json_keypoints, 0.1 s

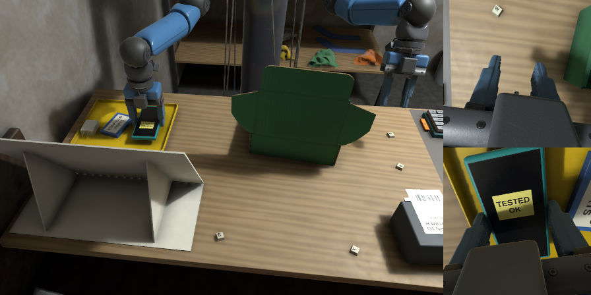R 448 -359 32, 0 -1 -100, -1 -100 1, 72. L 471 312 141, 42 -7 -90, -17 -99 0, 40. Base. Camera 1215 -101 683, -71 -4 -70, -5 100 0
{"right": {"points": [447.8, -358.5, 152.4, 448.2, -313.3, 32.2, 447.4, -405.0, 32.7]}, "left": {"points": [420.8, 320.5, 249.3, 466.3, 282.5, 140.8, 476.3, 341.6, 140.8]}, "base": [0.0, 0.0, 0.000]}

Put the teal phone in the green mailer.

{"right": {"points": [448.0, -358.3, 176.1, 448.4, -315.6, 55.9, 447.7, -402.4, 56.3]}, "left": {"points": [420.5, 320.6, 249.3, 466.1, 282.7, 140.8, 476.1, 341.7, 140.9]}, "base": [0.0, -0.1, 0.000]}
